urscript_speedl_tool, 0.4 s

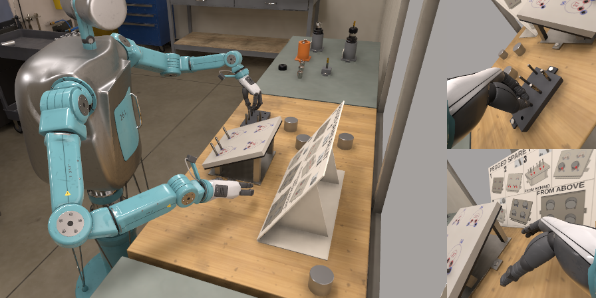R 8 703 903, 15 53 83, 97 6 -21, 96, tips 15 -12 123, 21 106 124, 4 106 125. L 103 699 1433, 0 100 0, -80 0 60, 0, tips 16 -40 124, 21 -53 125, 4 -56 126. Base. Camera 1620, -1 53 85, 100 3 0

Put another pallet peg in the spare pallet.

speedl(in_tool([0.000, 0.000, 0.000, 0.00, 0.00, 0.00]), a=5) # right
rq_move(0) # right
set_thumb([0.000, 0.000, 0.000]) # right
set_index([0.000, 0.000, 0.000]) # right
set_middle([0.000, 0.000, 0.000]) # right
speedl(in_tool([0.016, -0.003, -0.117, 0.04, -0.01, -0.02]), a=5) # left
rq_move(254) # left
set_thumb([0.000, 0.000, 0.000]) # left
set_index([0.000, 0.002, 0.001]) # left
set_middle([0.000, 0.000, 0.000]) # left
set_base([0.000, 0.000, 0.000])
